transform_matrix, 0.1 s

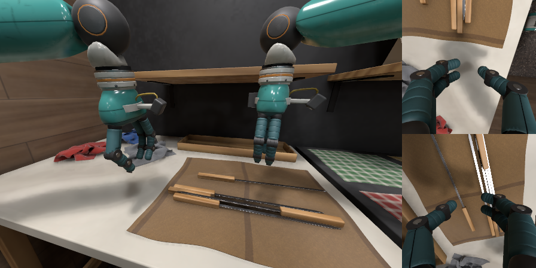R 510 -56 118, 0 -1 -100, -97 26 0, 39, tips 0 -29 146, 12 27 147, -12 27 147. L 427 220 110, 11 -1 -99, -99 0 -11, 29, tips 0 23 146, 12 -22 147, -12 -22 147. Base. Head 13 17. Camera 199 22 248, 93 22 -29, 23 -97 0
right matrix: -0.257 -0.967 -0.001 0.510 -0.966 0.257 -0.005 -0.056 0.005 -0.001 -1.000 0.118; gripper: 0.039; thumb: 0.000 -0.029 0.146; index: 0.012 0.027 0.147; middle: -0.012 0.027 0.147
left matrix: -0.005 -0.994 0.109 0.427 -1.000 0.005 -0.006 0.220 0.006 -0.109 -0.994 0.110; gripper: 0.029; thumb: 0.000 0.023 0.146; index: 0.012 -0.022 0.147; middle: -0.012 -0.022 0.147
base: 0.000 0.000 0.000
head: 0.231 0.292

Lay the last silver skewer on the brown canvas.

right matrix: -0.189 -0.982 -0.002 0.518 -0.982 0.189 0.003 -0.044 -0.003 0.003 -1.000 0.114; gripper: 0.040; index: 0.012 0.028 0.147; middle: -0.012 0.028 0.147
left matrix: -0.005 -0.995 0.100 0.420 -1.000 0.005 0.001 0.231 -0.001 -0.100 -0.995 0.113; index: 0.012 -0.023 0.147; middle: -0.012 -0.023 0.147
